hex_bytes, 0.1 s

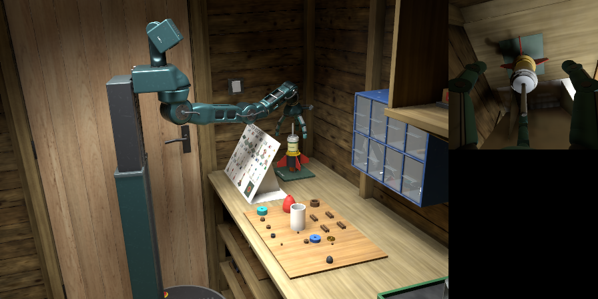R 313 602 1981, -1 100 1, -41 0 -91, 142, tips 0 -77 153, 70 40 153, -70 40 153. Base. Camera 1627, -2 32 95, 100 5 0

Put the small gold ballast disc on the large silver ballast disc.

7FD8057388008008002768008167FD7E27EE7FC81E7EF7FC800800800
